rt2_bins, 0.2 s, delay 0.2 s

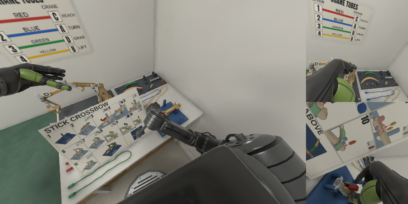R 404 -204 103, 8 -57 -82, 99 16 -1, 10, tips 15 29 124, 16 65 126, 7 43 71, -10 40 64, -21 39 59. L 488 132 408, 19 -76 -62, -97 -25 1, 96, tips 15 12 123, 21 -106 124, 4 -106 125, -13 -107 122, -28 -104 102. Base. Head -24 49. Camera 94 -31 624, 60 -27 -75, -41 -91 0

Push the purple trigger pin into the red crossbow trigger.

0 127 131 140 128 127 129 230 128 128 128 128 128 128 128 128 129 128 128 128 128 128 128 128 128 128 128 128 128 0 128 128 128 128 128 128 128 128 128 128 128 128 128 128 128 128 128 128 128 128
